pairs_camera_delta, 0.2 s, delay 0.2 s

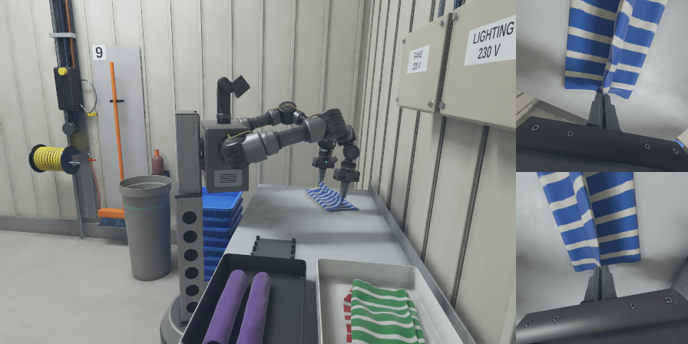R 396 108 1537, -11 97 24, 97 6 24, 3. L 340 44 1784, -12 97 23, -97 -6 -24, 2. Base. Camera 558, 1 -97 -25

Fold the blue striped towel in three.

R: position x=+13 y=+25 z=+9 rotation rx=+0.0 ry=+0.1 rz=-0.1 grip=-3 | L: position x=+14 y=+25 z=+10 rotation rx=+0.0 ry=+0.1 rz=-0.1 grip=-2 | base forward=+0 left=+0 turn_left=+0.0
